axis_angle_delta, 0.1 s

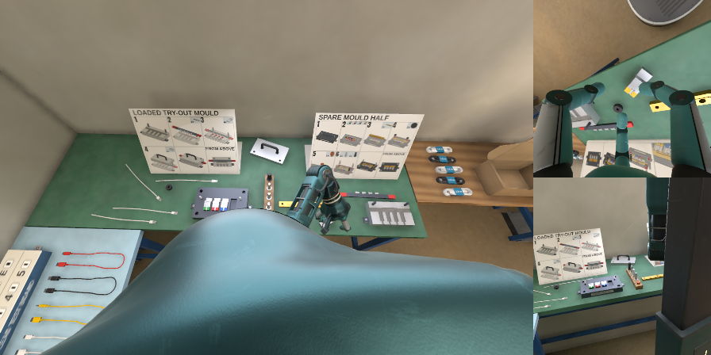R 249 -324 84, -14 -25 -96, 94 27 -21, 58, tips 0 -38 152, 33 19 153, -32 18 152. Base. Camera 92 -15 860, 45 -11 -89, -24 -97 0

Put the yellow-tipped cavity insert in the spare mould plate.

position: 0.0 0.1 -1.8; rotation: 0.70 0.42 -0.58 5.2; gripper: 5.8; thumb: 0.0 0.0 0.0; index: 0.1 0.0 0.0; middle: 0.0 0.0 0.0
base: 0.0 0.0 0.0
